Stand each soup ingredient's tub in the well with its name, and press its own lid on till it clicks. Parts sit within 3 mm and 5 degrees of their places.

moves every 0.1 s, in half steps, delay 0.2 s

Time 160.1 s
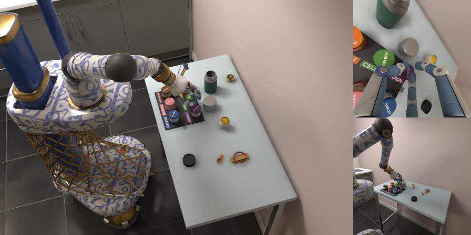C553 R497823520564577495532468411017t500484647i514508647m485508647e439717468

R504522484
R501528492
R500530500
R500532500
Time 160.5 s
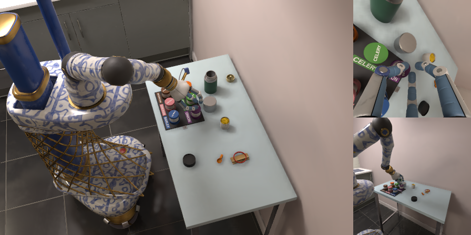C553 R498825516564577497535468412017t500484647i514508647m485508647e437718465

R500530500
R500534498e515538490
R500530496t500495503
R501526492t500492504m495498502
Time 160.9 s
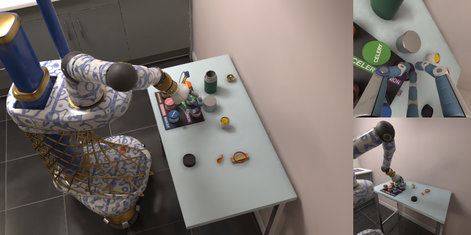C553 R498830516564576498535468412013t500487645i514508647m488510646e440724464

Rt500490505
R501524490t500488506m493498503
R501520490t500482507i503502499m489499503
R501498490t500473507i508504499m482502503
R501468490500502504500t500464507i512507500m474506503
